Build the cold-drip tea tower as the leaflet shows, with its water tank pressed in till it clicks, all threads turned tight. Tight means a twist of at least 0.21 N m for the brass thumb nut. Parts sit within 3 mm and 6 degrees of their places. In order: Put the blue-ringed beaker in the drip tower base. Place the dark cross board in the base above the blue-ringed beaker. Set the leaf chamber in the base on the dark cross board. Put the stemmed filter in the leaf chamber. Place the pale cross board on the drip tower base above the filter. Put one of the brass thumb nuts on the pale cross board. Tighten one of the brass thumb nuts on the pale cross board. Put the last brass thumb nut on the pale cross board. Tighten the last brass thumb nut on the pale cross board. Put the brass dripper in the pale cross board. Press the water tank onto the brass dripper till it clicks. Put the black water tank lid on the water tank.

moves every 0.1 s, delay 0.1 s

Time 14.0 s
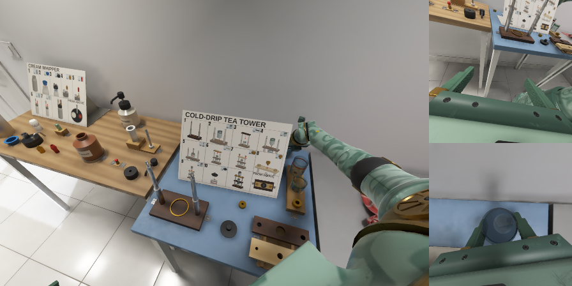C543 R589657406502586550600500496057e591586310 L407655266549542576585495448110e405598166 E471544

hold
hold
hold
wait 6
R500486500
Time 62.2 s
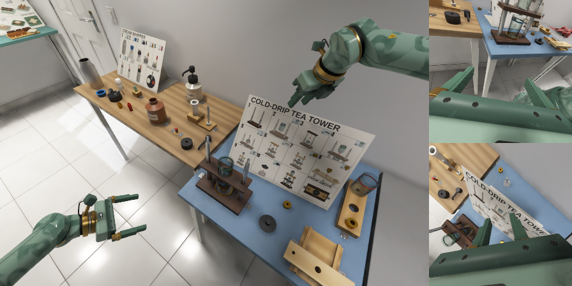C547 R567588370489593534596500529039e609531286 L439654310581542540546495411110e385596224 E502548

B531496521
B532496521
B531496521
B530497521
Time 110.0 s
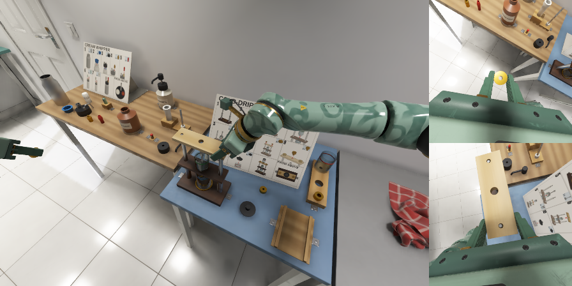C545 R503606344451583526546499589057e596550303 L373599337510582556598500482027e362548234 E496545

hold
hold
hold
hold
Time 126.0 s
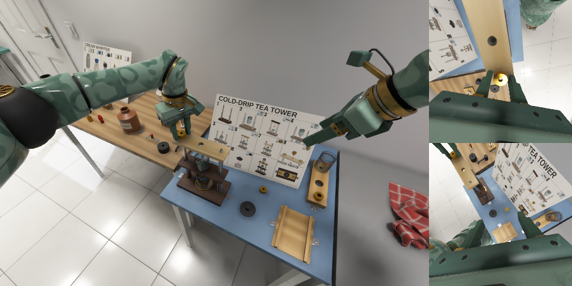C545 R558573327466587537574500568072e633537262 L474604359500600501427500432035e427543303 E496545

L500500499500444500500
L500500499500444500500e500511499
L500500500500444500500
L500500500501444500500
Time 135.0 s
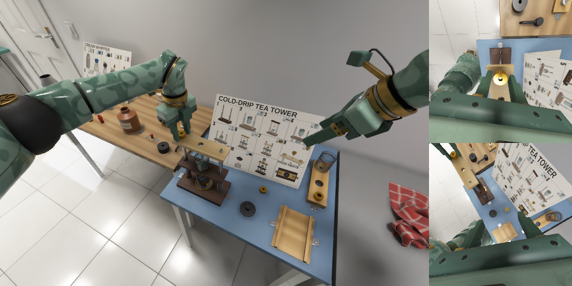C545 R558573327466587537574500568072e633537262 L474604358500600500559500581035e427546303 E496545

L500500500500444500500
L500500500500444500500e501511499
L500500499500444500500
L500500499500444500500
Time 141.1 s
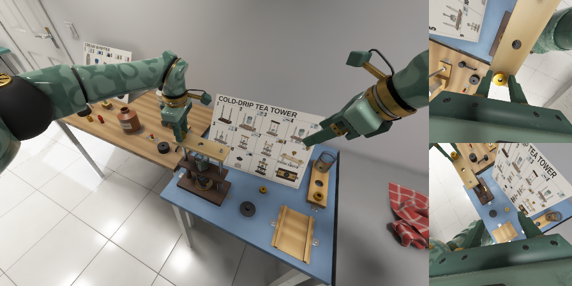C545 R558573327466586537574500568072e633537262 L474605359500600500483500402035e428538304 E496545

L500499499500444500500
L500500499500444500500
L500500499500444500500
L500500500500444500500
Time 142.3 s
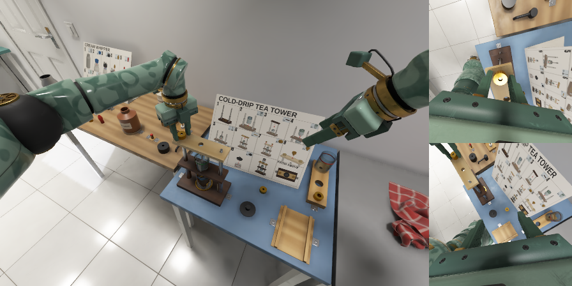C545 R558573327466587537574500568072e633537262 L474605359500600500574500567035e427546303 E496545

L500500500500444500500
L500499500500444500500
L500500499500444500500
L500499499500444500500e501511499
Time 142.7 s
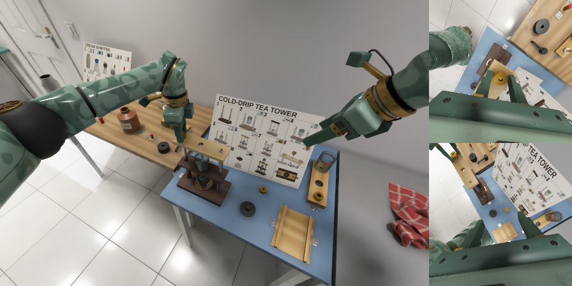C545 R558573327466587537574500568072e633537262 L474605359500600500501500600035e427549303 E496545

L500500499500444500500
L500500499500444500500
L500500500500444500500
L500499500500445500500
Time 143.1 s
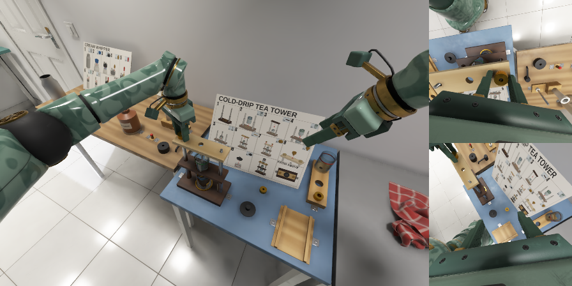C545 R558573327466587537574500568072e633537262 L474605358500600501428500569035e427553303 E496545

L500500499500453500500
L500500500500462500500e508520497
L499500500500476500500
L499500499499490500500
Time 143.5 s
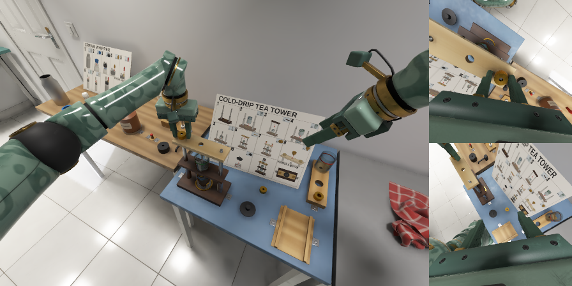C545 R558573327466587537574500568072e633537262 L475605359500600501401500512035e429558302 E496545

hold
L500500500500500500488
hold
hold
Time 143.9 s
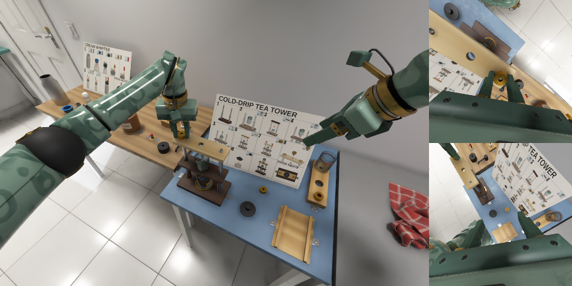C545 R558573327466586537574500568072e633537262 L474605359500600500400500507027e430560302 E496545

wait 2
L501500499501511500500
L501500499501527500500e494490502
L501500499500542500500
L500500499500551500500e495484504
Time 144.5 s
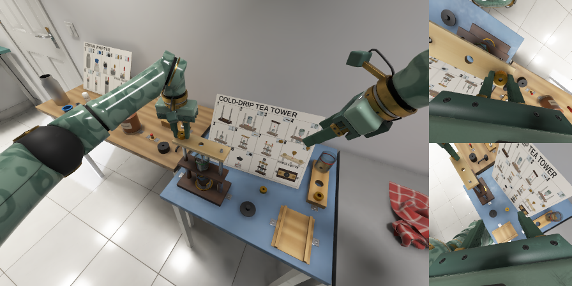C545 R558573327466587537574500568072e633537262 L474605359500600501403500525027e429559302 E496545

L500500499500555501500
L500500499500556501500
L501500499500556501500
L501499499500556500500
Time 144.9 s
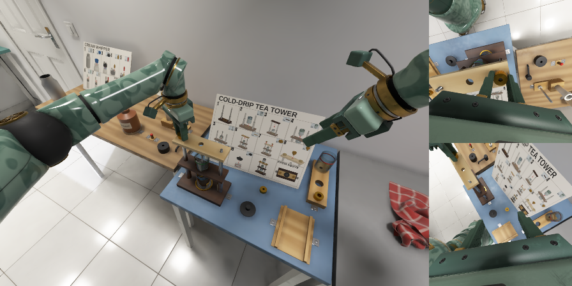C545 R558573327466587537574500568072e633537262 L474605359500600501449499586027e427553303 E496545

L501499499500556500500
L501499499500556500500
L501499499500556501500
L501499499500556501500
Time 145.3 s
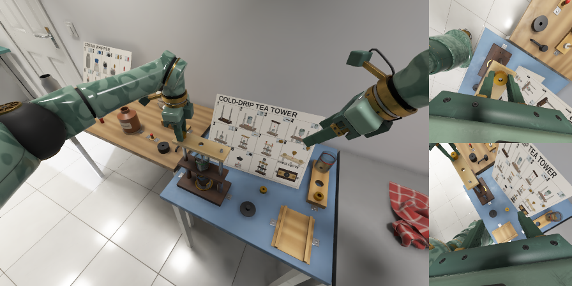C545 R558573327466587537574500568072e633537262 L474605359500600501528499596027e427549303 E496545

L501499499500556500500
L501499499500557500500
L501499499500557500500
L501499499500556500500
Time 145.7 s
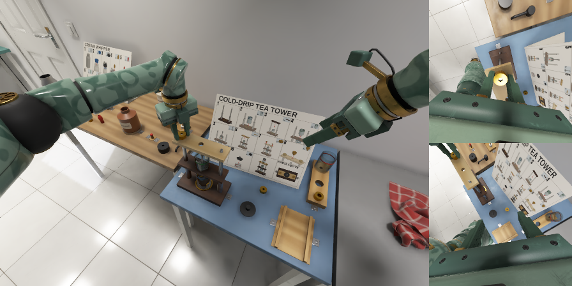C545 R558573327466587537574500568072e633537262 L474605359500600501590500545027e427545303 E496545

L501499499500556500500
L501499499500556500500
L501499499500556500500
L501499499500556500500
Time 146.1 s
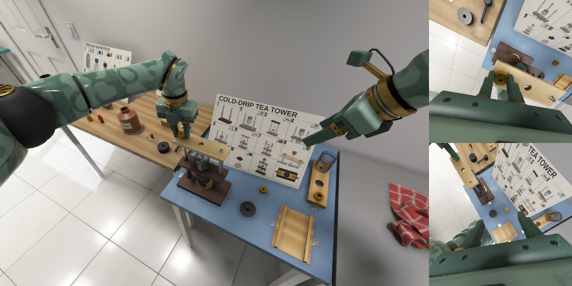C545 R558573327466587537574500568072e633537262 L474605359500600501594500465027e427542303 E496545

L501499499500557500500
L501499499500557500500
L501499499500556500500
L501499499500556500500e501498500
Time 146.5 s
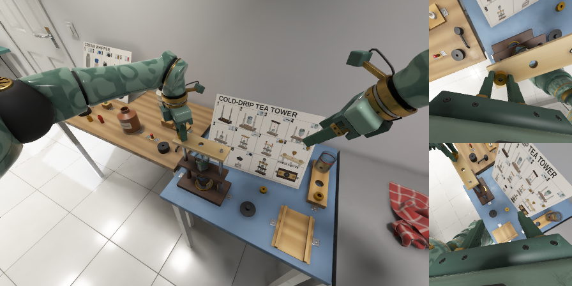C545 R558573327466587537574500568072e633537262 L474605359500600500537500407027e427540303 E496545

L501498499500556500500
L501498499500556500500
L501498499500556500500
L501498499500556500500
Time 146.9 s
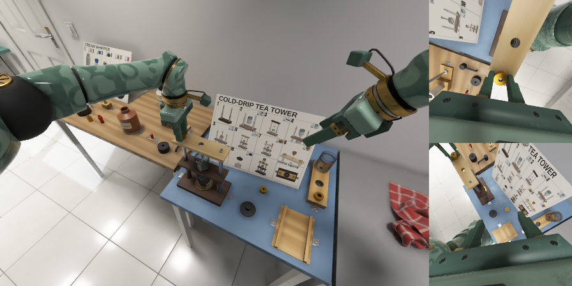C545 R558573327466587537574500568072e633537262 L474605358500600500457500409027e428538303 E496545

L501498499500552500500
L501498499500544500500
L501498499500529500500
L501498499500513500500
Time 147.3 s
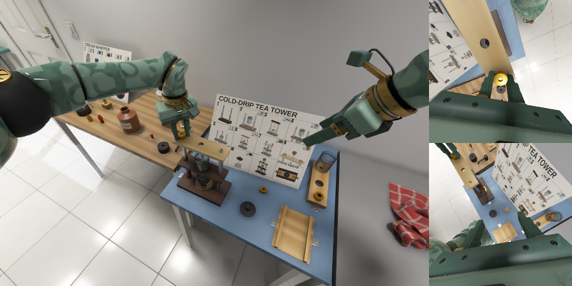C545 R558573327466587537574500568072e633537262 L474605358500600500407500462027e428537303 E496545

hold
hold
L501499499500499500510
L501499499500497500508
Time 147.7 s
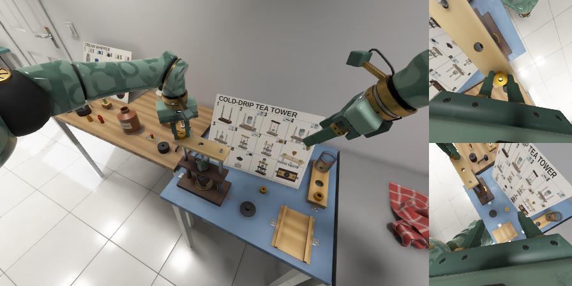C545 R558573327466587537574500568072e633537262 L474605358500600500404500473027e428536303 E496545

L500499499501483500500
L499500500501468500500
L499500500500455500500
L500500500500447500500
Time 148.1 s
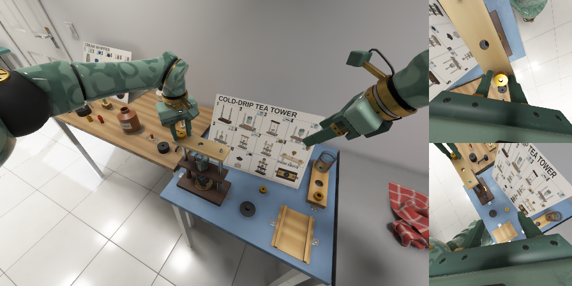C545 R558573327466586537574500568072e633537262 L474605358500600501412500452035e428537304 E496545

L500499500500444500500
L500499500500444500500e499508500
L499499500500444500500
L499500499500444500500
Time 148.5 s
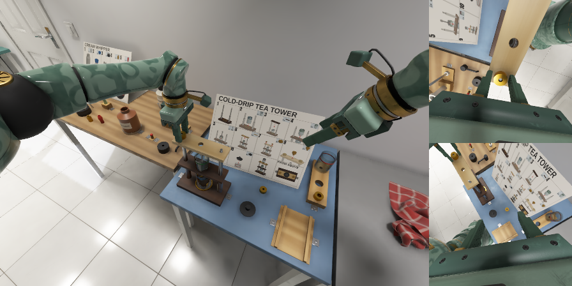C545 R558573327466587537574500568072e633537262 L474605359499600500473500404035e428539304 E496545

L500500499501444500500
L500500499501444500500
L500499500500444500500
L500500500500444500500
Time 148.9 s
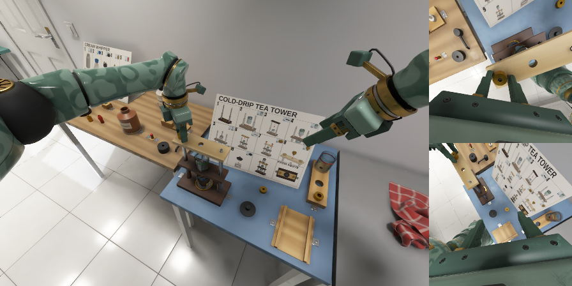C545 R558573327466587537574500568072e633537262 L474605358499600501543501410035e427541304 E496545

L500500500500444500500
L500500499500444500500
L500499499500444500500
L500499499501444500500
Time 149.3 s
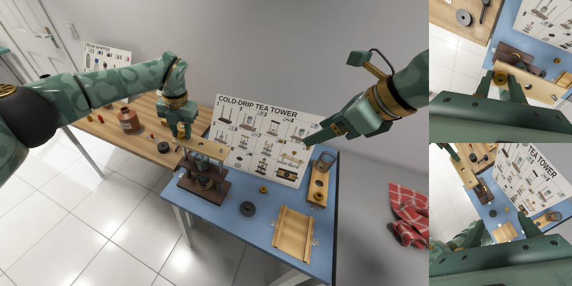C545 R558573327466587537574500568072e633537262 L474605359500600500598500481035e427543304 E496545

L500500499500444500500e499510499
L500500500500444500500
L500500500500444500500
L500500499500444500500
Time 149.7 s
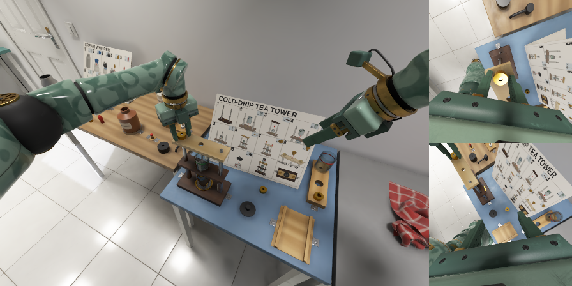C545 R558573327466587537574500568072e633537262 L474605359500600500581500559035e427546303 E496545

L500500499500444500500
L500500499500444500500
L500499500500444500500
L500499500500444500500
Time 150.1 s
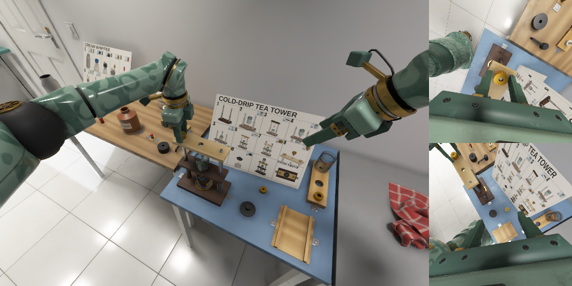C545 R558573327466587537574500568072e633537262 L474605359500600501512499599035e427549303 E496545

L500500499500444500500
L500500499500444500500
L500500499500444500500e503512499
L500500499500445500500
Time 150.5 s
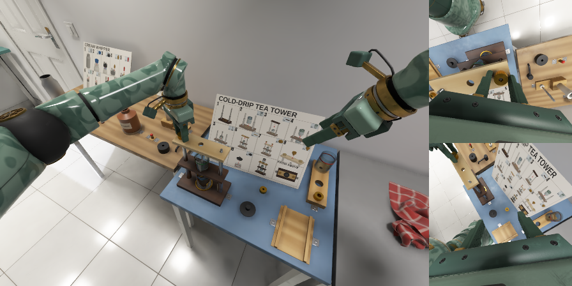C545 R558573327466587537574500568072e633537262 L474605359500600501435499576035e427552303 E496545

L500500500500453500500
L500499501500462500500e509519497
L499499500500476500500
L500500499500490500500
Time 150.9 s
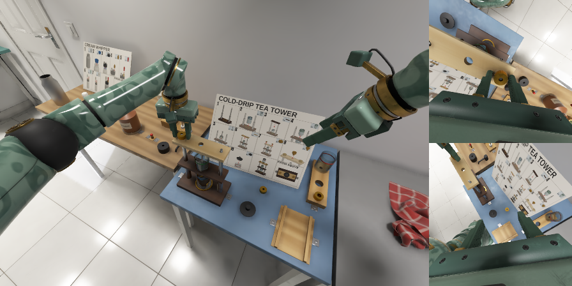C545 R558573327466587537574500568072e633537262 L474605359500600501401500517035e429558302 E496545

L500500499500498500500
L500500499500500500488
hold
L500499500500501500500
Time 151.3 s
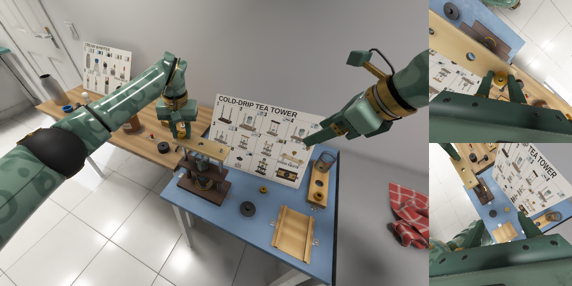C545 R558573327466587537574500568072e633537262 L474605359500600500400500507026e430561301 E496545

L501499500500511500500
L501499499500526500497e496490502
L501499499500539500500
L500499499500548500500e493483503
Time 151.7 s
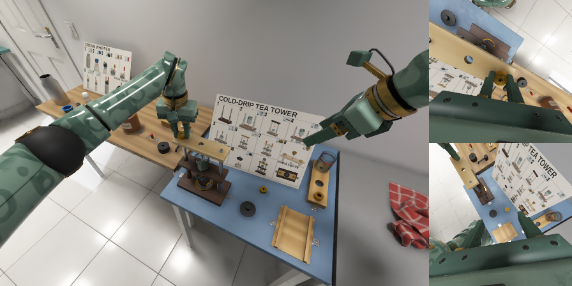C545 R558573327466587537574500568072e633537262 L474605359500600500403500525026e430559302 E496546

L500499499500552500500
L500499499500553500500
L500499499500553500500
L500499499500553500500
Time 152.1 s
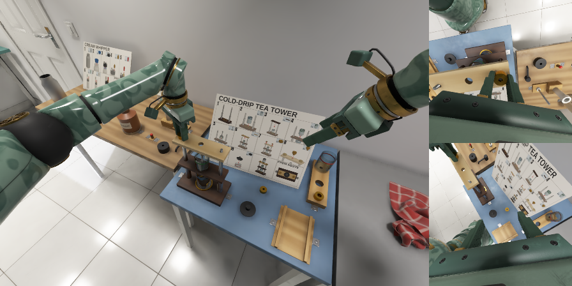C545 R558573327466587537574500568072e633537262 L474605359500600500444500583026e428553303 E496546

L500499499500552500500
L500499499500553500500
L500499499500553501500
L500499499500553501500
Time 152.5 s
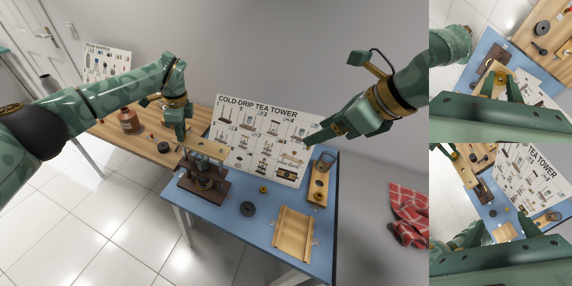C545 R558573327466587537574500568072e633537262 L474605359500600500519500598026e427549303 E496545

L500499499500553500500
L500499499500553500500
L500498499500553500500
L501498499500553500500
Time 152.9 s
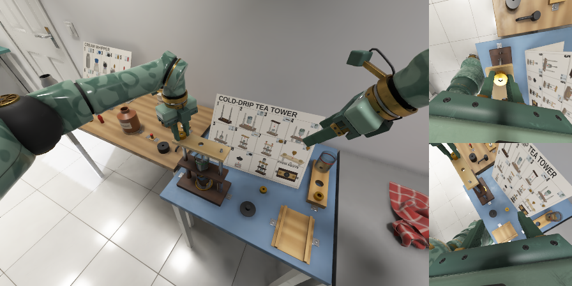C545 R558573327466587537574500568072e633537262 L474605358500600500576500565026e427546303 E496545

L501498499500553500500
L501498499500553500500
L501498499500553500500
L501498499500553500500
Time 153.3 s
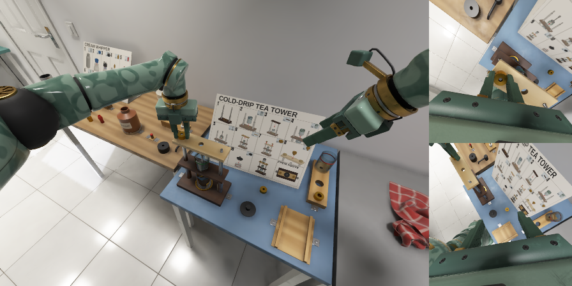C545 R558573327466587537574500568072e633537262 L474605358500600500599500483026e427543303 E496545

L501498499500553500500
L501498499500553500500
L501498499500548500500
L501498499500542500500
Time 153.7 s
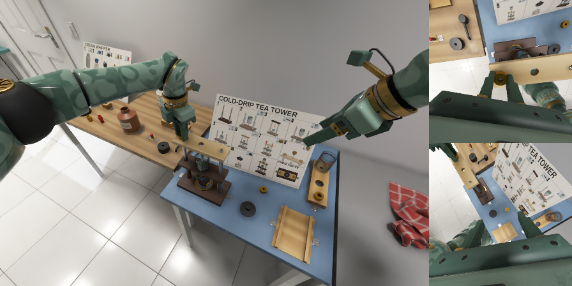C545 R558573327466587537574500568072e633537262 L474605358499600500558501419026e428540303 E496545

L501498499500527500500
L501498499500512499500
hold
hold
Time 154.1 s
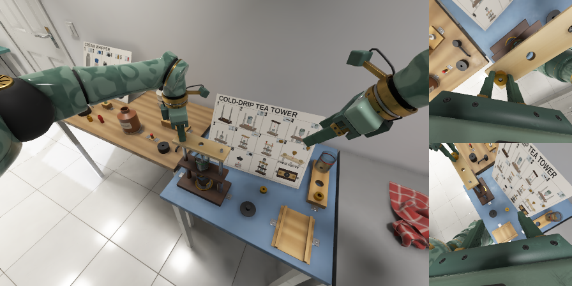C545 R558573327466587537574500568072e633537262 L474605358500600500520501402026e428539303 E496545

L501498499500506500490
L501498499500513500490
L501498499500517500490
L501498499500518500500
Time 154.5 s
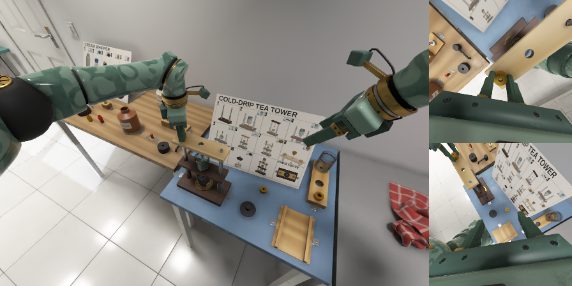C545 R558573327466587537574500568072e633537262 L474605358500600500510501401025e428539303 E496545

L501498499500517500500
L501498499500517500500
L501498499500517500500
L501498499500517500500
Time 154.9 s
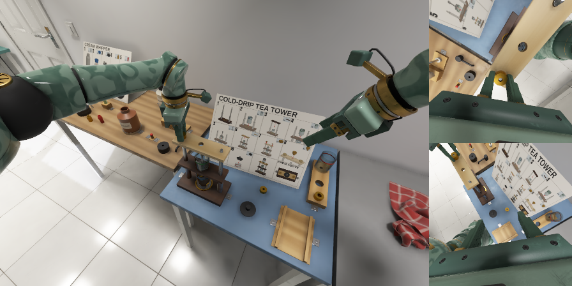C545 R558573327466587537574500568072e633537262 L474605358500600500484500401025e428538303 E496545

L501498499500517500500
L501498499500518500500
L501498499500518500500
L501498499500518500500
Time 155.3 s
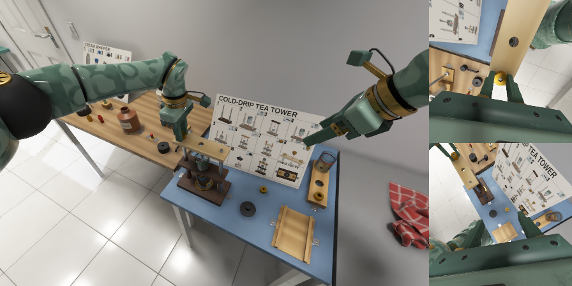C545 R558573327466587537574500568072e633537262 L474605358500600500460500408025e428538303 E496545

L501498499500518500500
L501498499500517500500
L501498499500513500500
L501498499500509500500
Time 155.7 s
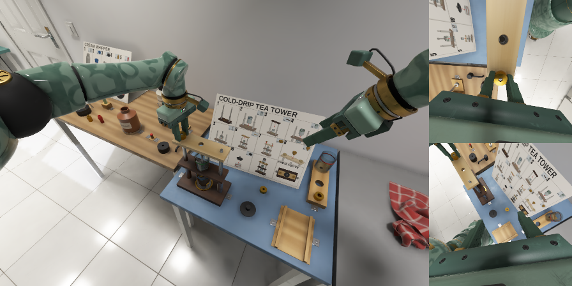C545 R558573327466587537574500568072e633537262 L474605358500600500438500421025e428537303 E496545

L500499499500497500500
hold
hold
hold
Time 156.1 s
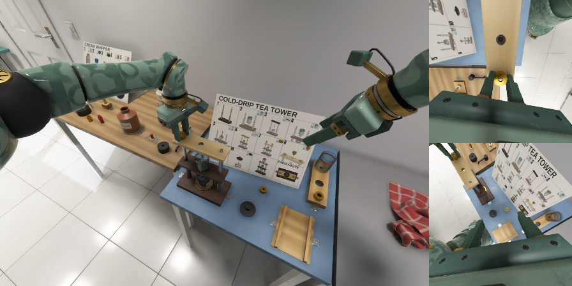C545 R558573327466587537574500568072e633537262 L474605358500600500436500423025e428537304 E496545

hold
L500499500500498500517
hold
hold
hold
